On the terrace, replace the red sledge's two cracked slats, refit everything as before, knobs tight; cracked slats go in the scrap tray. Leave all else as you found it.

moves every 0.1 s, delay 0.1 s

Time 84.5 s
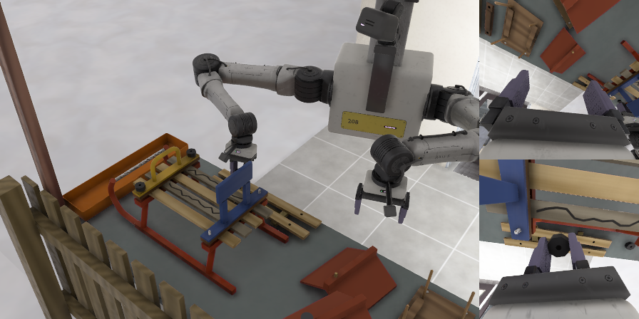C538 R494768574493599485411501545032e470713657 L582717469500600500406500533094e658683498

R475523538502534500500
R482530540500535501500
R488532542498534502500
R490530542498532504500e518497531
R489528544498531504500e520498530
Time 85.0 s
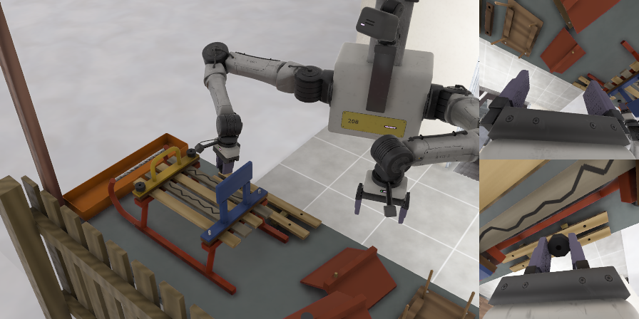C538 R482781595487599493454500589032e479711675 L583717469500600500406500533094e658683498

R488525545499530504500e520496528
R486523547500530504500e520496525
R484523547500529504500e520499523
R483523546500528503500e520501523
R483524545500527503500e517503517
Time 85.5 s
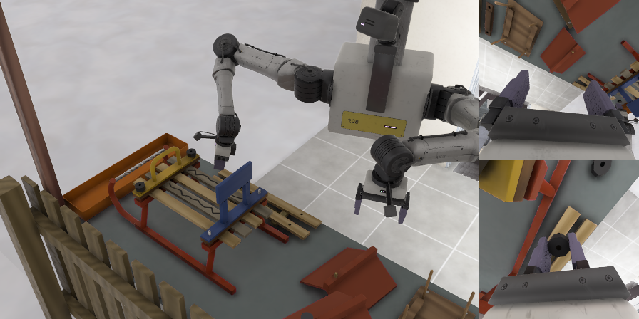C538 R476795619478597502507500600032e490710690 L582717469500600500406500533094e658683498

R483527543501526503500e513505514
R485529540501524502500e509509509
R488532533501519502500e504512504 Le500500500
R491533524501514502500e498514497
R495528513501508501500e494511494
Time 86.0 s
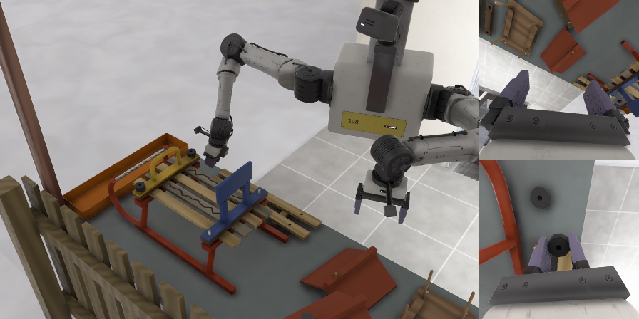C538 R468810641477596513550500587032e496714696 L582717469500600500406500533094e658683498

R497522504e493510493
R499516500
R500512500
R501506500
hold
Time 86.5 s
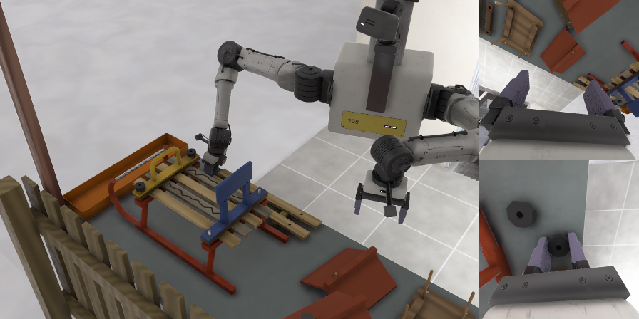C538 R467821644477596516556500583032e493719693 L582717469500600500406500533094e658683498

hold
hold
R500502500500500500515
hold
hold
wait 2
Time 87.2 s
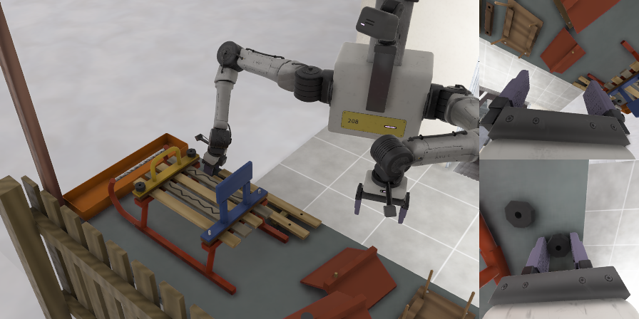C538 R467821644477596516556500583042e493719692 L582717469500600500406500533094e658683498

hold
R501496500
R503491499
R504482496499499500500
R506472491499498499500e509489510
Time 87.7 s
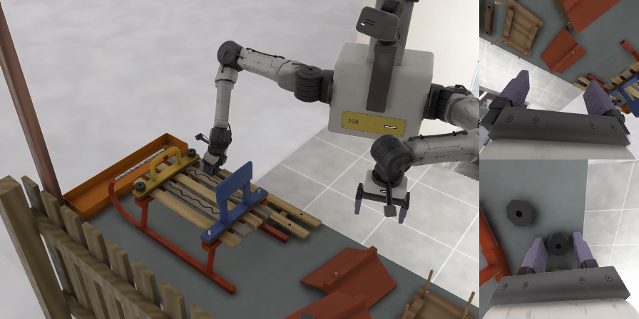C538 R467820644477596516556500583047e493718693 L583717469500600500406500533094e658683498

R508465483499496498500e506489506
R511462472499493498500e500489502
R513463464498490497493e494493496
R514465459498488496500e491496491 Le500499500
R515467458498488496500e486499487
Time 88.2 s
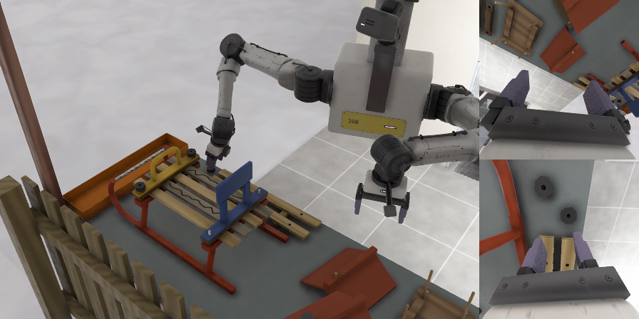C538 R472802633479597511547500588047e495713695 L582717469500600500406500533094e658683498

R515467457499488496500e483501484
R515467457499487496500e481502480
R514468457499487496500e480504477
R513468457499487496500
R513468457499487495500
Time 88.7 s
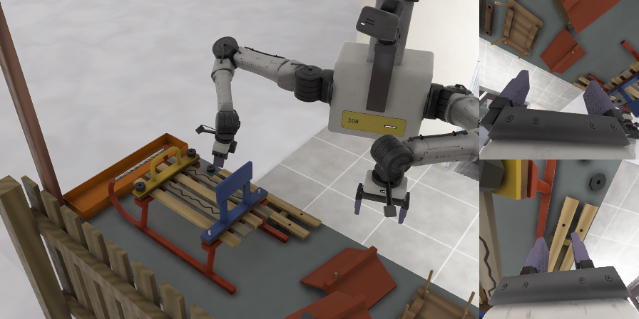C538 R479785611484599504526500597040e487713686 L582717469500600500406500533094e658683498

R512468458499487495500
R510467458499487496500
R508466458500486497500
R506465459500486497500
R505463460500486497500
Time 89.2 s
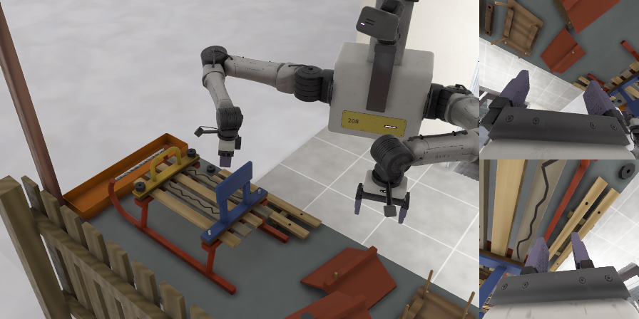C538 R484767588491600500502500600040e475713668 L582717469500600500406500533094e658683498

R503462462500485497500
R502461463501484497500
R502459464501484498500
R504459465500483499500
R507460465500481499500
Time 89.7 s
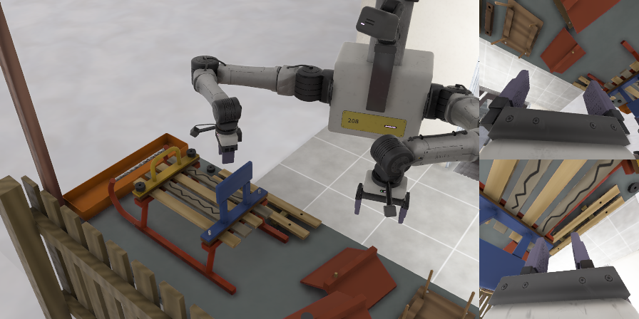C538 R486746568496600499474500597040e467711647 L582717469500600500406500533094e658683498

R511464463500480499500
R516470459500479500500e499483451
R518479455501478500500
R519489453501479499500
R516497456501483499500
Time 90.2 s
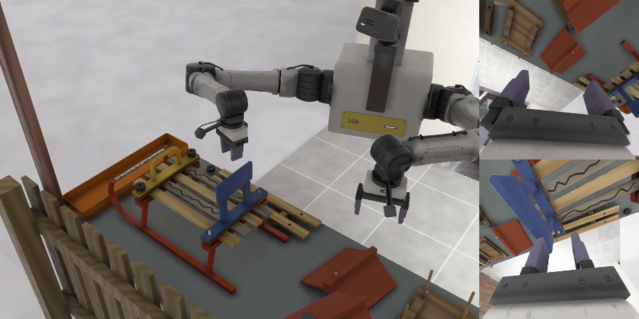C538 R492729547498600499441500581040e465704622 L582717469500600500406500533094e658683498

R512501465501487499500
R508502477500492499500
R504501489500496499500
hold
hold
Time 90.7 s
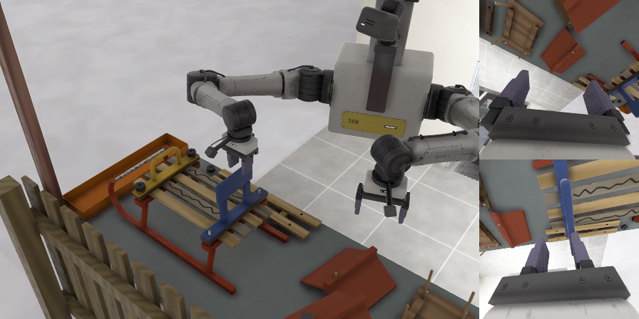C538 R497729531500600500425500566040e467702605 L582717469500600500406500533094e658683498

R499501500
hold
R500500500
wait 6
R501500499
hold
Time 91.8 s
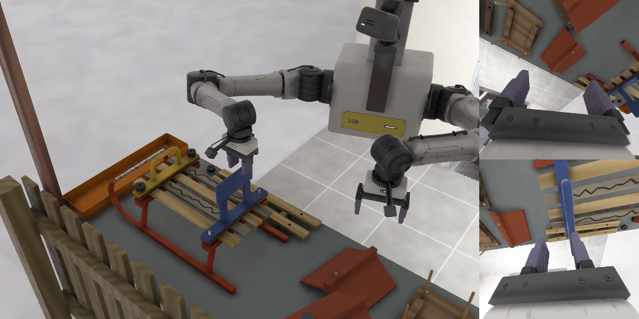C538 R497729531500600500425500566040e467702605 L582717469500600500406500533094e658683498

R500500500
hold
R499501501
R498504502
R495508505
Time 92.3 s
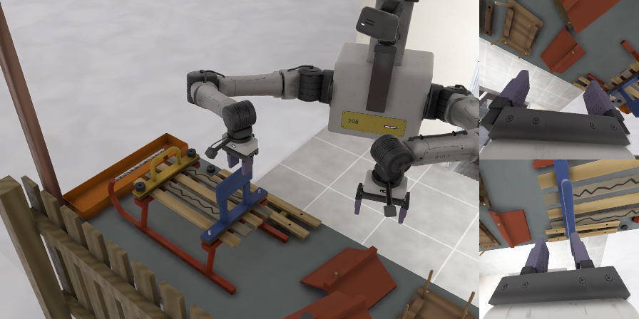C538 R497729531500600500425500566040e467702605 L582717469500600500406500533094e658683498

R490516509
R488523511500499501500
R491528509
R496528504
R499522501
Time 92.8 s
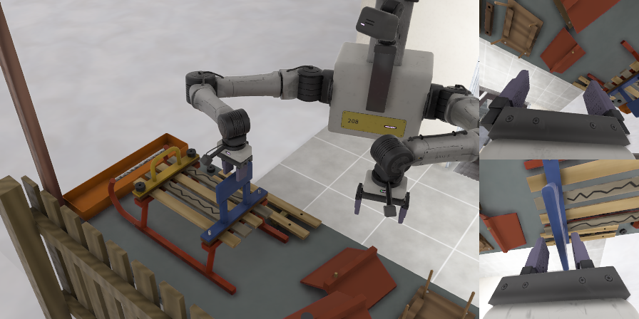C538 R493740536499600500425500566040e466706611 L582717469500600500406500533094e658683498

R499514500
R499508500
R500503500
hold
R500499500500500500467
hold
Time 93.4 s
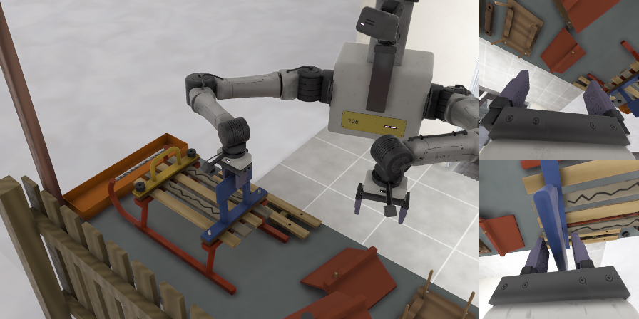C538 R493745536499600500425500566040e465709612 L582717469500600500406500533094e658683498

hold
hold
hold
hold
hold
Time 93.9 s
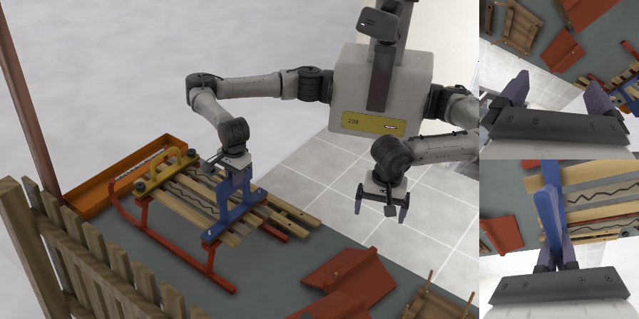C538 R493745536499600500425500566014e465709612 L582717469500600500406500533094e658683498

hold
hold
R500497500
R500492500
R500486499
R500482499e501490498
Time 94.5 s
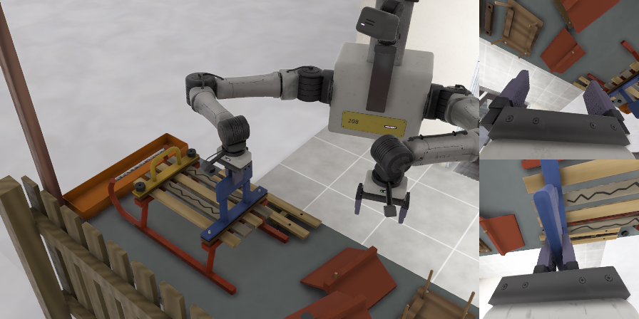C538 R493743536499600500425500566013e465708612 L583717469500600500406500533094e658683498

R500484500
R500489500
R500495500
hold
hold
